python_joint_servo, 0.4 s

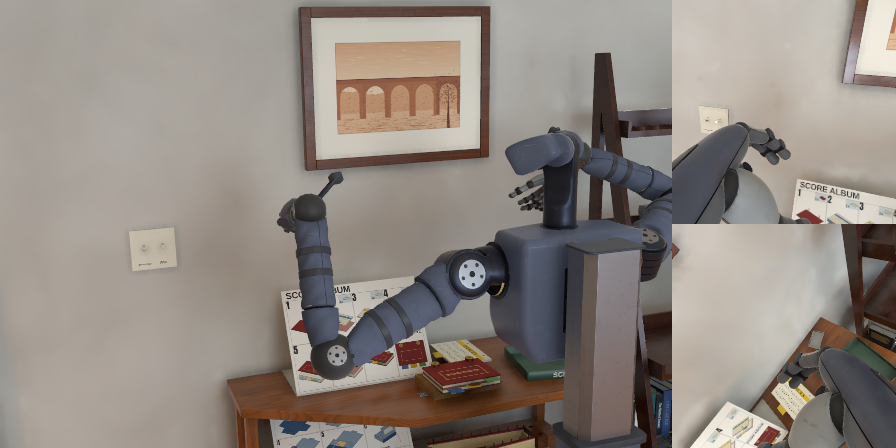R joints 112 55 -65 131 -95 94 -19, 449 -134 528, 49 72 -50, 54 -70 -47, 66, tips 15 6 124, 24 85 126, 6 89 125, -10 40 66, -22 39 60. L joints -15 62 79 120 89 -82 46, 370 482 525, 60 -48 -64, -78 -51 -36, 66, tips 15 -6 124, 24 -85 125, 6 -89 125, -10 -40 66, -21 -39 60. Torso joints 732. Base. Camera -1315 901 886, 94 -27 -20, -28 -96 -3
right.servo_j([1.956, 0.952, -1.130, 2.281, -1.653, 1.647, -0.340])
right.gripper.move(0.066)
right.move_thumb(0.015, 0.006, 0.124)
right.move_index(0.024, 0.085, 0.126)
right.move_middle(0.006, 0.089, 0.125)
right.move_ring(-0.010, 0.040, 0.066)
right.move_little(-0.022, 0.039, 0.060)
left.servo_j([-0.267, 1.087, 1.385, 2.091, 1.554, -1.438, 0.804])
left.gripper.move(0.066)
left.move_thumb(0.015, -0.006, 0.124)
left.move_index(0.024, -0.085, 0.125)
left.move_middle(0.006, -0.089, 0.125)
left.move_ring(-0.010, -0.040, 0.066)
left.move_little(-0.021, -0.039, 0.060)
torso.move(0.732)
base.move(0.000, 0.000, 0.000)

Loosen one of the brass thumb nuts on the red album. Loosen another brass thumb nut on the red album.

right.servo_j([1.754, 0.954, -1.072, 2.272, -1.381, 1.411, -0.289])
right.gripper.move(0.042)
right.move_thumb(0.015, 0.017, 0.124)
right.move_index(0.024, 0.073, 0.126)
right.move_middle(0.007, 0.076, 0.125)
right.move_ring(-0.010, 0.040, 0.067)
right.move_little(-0.021, 0.039, 0.060)
left.servo_j([-0.289, 1.065, 1.239, 2.031, 1.602, -1.379, 0.613])
left.gripper.move(0.042)
left.move_thumb(0.015, -0.017, 0.124)
left.move_index(0.024, -0.073, 0.125)
left.move_middle(0.006, -0.076, 0.125)
